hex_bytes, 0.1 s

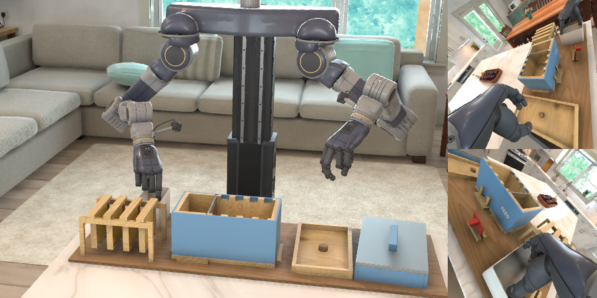R -185 699 1713, 0 100 0, 29 0 -96, 59, tips 15 -4 125, 15 96 126, 6 44 74, -10 40 66, -22 39 60. L 299 577 1581, 0 100 0, 82 0 57, 32, tips 15 -23 124, 24 -70 125, 7 -71 125, -10 -40 66, -22 -39 60. Base. Camera 792, 0 31 95, 100 -1 0

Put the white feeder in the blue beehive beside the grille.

8008008008008008001978008008007F68137FF800800800800800800800800800800800800800800800A9C800800800800800800800800800800800800800800800800800800
